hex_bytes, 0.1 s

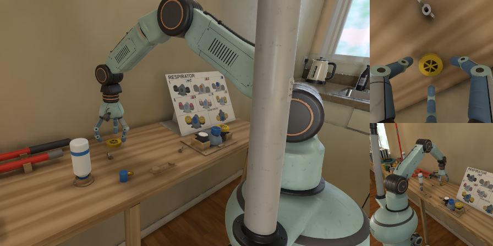R -263 400 773, 0 100 -1, -92 1 39, 85, tips 0 -50 147, 44 25 146, -44 25 147. Base. Camera 438, 3 38 92, 100 -8 0

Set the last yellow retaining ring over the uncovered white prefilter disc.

7FE7FE84C8008008008878008348027D17E380182D7E3801800800800
